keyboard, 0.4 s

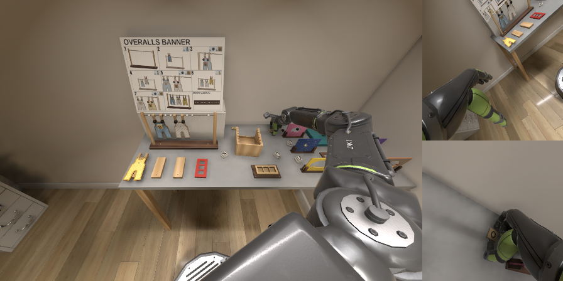R 374 567 666, 0 100 0, 15 0 99, 21, tips 16 22 107, 17 71 107, 6 43 74, -10 40 66, -21 39 59. L -571 324 -54, 1 100 1, -11 1 -99, 96, tips 15 12 123, 21 -106 124, 4 -106 125, -13 -107 122, -28 -104 102. Base. Head -30 44. Camera 563, 0 69 72, 100 0 0

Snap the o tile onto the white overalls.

R> r2 x6 thumb 1 6 0 index 0 -5 0
